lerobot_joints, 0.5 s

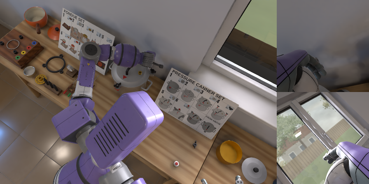R joints 30 35 57 139 -92 74 -111, 358 -300 513, 51 86 -7, 84 -47 27, 96, tips 15 -12 123, 21 106 124, 4 106 125, -13 107 122. L joints 125 60 -118 95 57 -68 89, 563 388 201, 0 0 -100, -73 -69 0, 50, tips 15 -14 124, 23 -79 126, 6 -79 125, -10 -40 66. Torso joints 474. Base. Camera 46 -172 1335, 28 35 -90, 84 -54 5
{"right_j1.pos": 29.7, "right_j2.pos": 34.6, "right_j3.pos": 57.0, "right_j4.pos": 139.3, "right_j5.pos": -91.6, "right_j6.pos": 73.8, "right_j7.pos": -111.1, "right_grip.pos": 100, "right_thumb_x.pos": 15.0, "right_thumb_y.pos": -12.0, "right_thumb_z.pos": 123.1, "right_index_x.pos": 21.1, "right_index_y.pos": 105.6, "right_index_z.pos": 124.2, "right_middle_x.pos": 4.0, "right_middle_y.pos": 106.3, "right_middle_z.pos": 125.3, "right_ring_x.pos": -12.5, "right_ring_y.pos": 106.7, "right_ring_z.pos": 121.6, "left_j1.pos": 125.0, "left_j2.pos": 59.9, "left_j3.pos": -118.3, "left_j4.pos": 94.6, "left_j5.pos": 57.3, "left_j6.pos": -68.2, "left_j7.pos": 88.7, "left_grip.pos": 52, "left_thumb_x.pos": 14.9, "left_thumb_y.pos": -14.3, "left_thumb_z.pos": 124.2, "left_index_x.pos": 23.4, "left_index_y.pos": -79.2, "left_index_z.pos": 125.7, "left_middle_x.pos": 6.0, "left_middle_y.pos": -79.4, "left_middle_z.pos": 124.9, "left_ring_x.pos": -9.8, "left_ring_y.pos": -40.5, "left_ring_z.pos": 66.1, "t1.pos": 473.9, "forward.pos": 0.0, "left.pos": 0.0, "turn_left.pos": 0.0}

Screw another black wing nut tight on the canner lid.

{"right_j1.pos": 29.7, "right_j2.pos": 34.6, "right_j3.pos": 57.1, "right_j4.pos": 139.2, "right_j5.pos": -91.5, "right_j6.pos": 73.8, "right_j7.pos": -111.1, "right_grip.pos": 100, "right_thumb_x.pos": 14.9, "right_thumb_y.pos": -12.0, "right_thumb_z.pos": 123.1, "right_index_x.pos": 21.1, "right_index_y.pos": 105.6, "right_index_z.pos": 124.2, "right_middle_x.pos": 3.9, "right_middle_y.pos": 106.3, "right_middle_z.pos": 125.3, "right_ring_x.pos": -12.6, "right_ring_y.pos": 106.7, "right_ring_z.pos": 121.6, "left_j1.pos": 121.5, "left_j2.pos": 45.4, "left_j3.pos": -117.1, "left_j4.pos": 77.7, "left_j5.pos": 65.5, "left_j6.pos": -83.2, "left_j7.pos": 109.2, "left_grip.pos": 51, "left_thumb_x.pos": 15.8, "left_thumb_y.pos": -15.7, "left_thumb_z.pos": 124.1, "left_index_x.pos": 23.4, "left_index_y.pos": -79.3, "left_index_z.pos": 125.6, "left_middle_x.pos": 6.0, "left_middle_y.pos": -78.7, "left_middle_z.pos": 124.9, "left_ring_x.pos": -9.9, "left_ring_y.pos": -40.5, "left_ring_z.pos": 66.2, "t1.pos": 473.8, "forward.pos": 0.0, "left.pos": 0.0, "turn_left.pos": 0.0}
